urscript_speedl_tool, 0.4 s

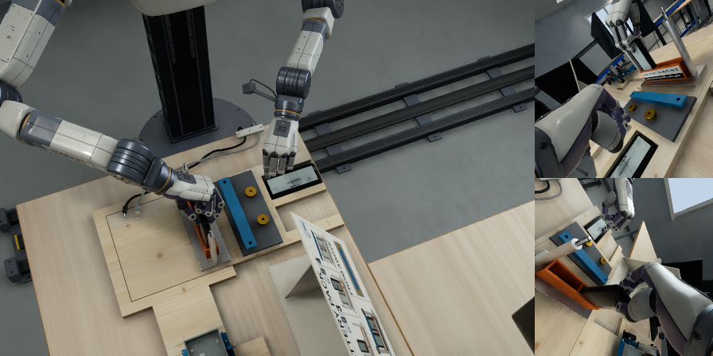R -109 1173 565, 18 90 -39, 93 -2 37, 11, tips 16 34 124, 24 60 126, 6 59 125, -10 43 55, -22 42 50. L 32 1255 719, -10 89 -44, 20 45 87, 0, tips 21 -45 81, 17 -48 125, 6 -43 75, -10 -40 66, -22 -39 60. Camera 1340, 2 87 49, 100 -2 0

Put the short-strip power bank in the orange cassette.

speedl(in_tool([0.009, -0.001, 0.021, 0.00, 0.00, 0.00]), a=5) # right
rq_move(255) # right
set_thumb([0.000, 0.000, 0.000]) # right
set_index([0.000, 0.000, 0.000]) # right
set_middle([0.000, 0.000, 0.000]) # right
set_ring([0.000, 0.000, 0.000]) # right
set_little([0.000, 0.000, 0.000]) # right
speedl(in_tool([0.000, 0.000, 0.000, 0.00, 0.00, 0.00]), a=5) # left
rq_move(255) # left
set_thumb([0.000, 0.000, 0.000]) # left
set_index([0.000, 0.000, 0.000]) # left
set_middle([0.000, 0.000, 0.000]) # left
set_ring([0.000, 0.000, 0.000]) # left
set_little([0.000, 0.000, 0.000]) # left
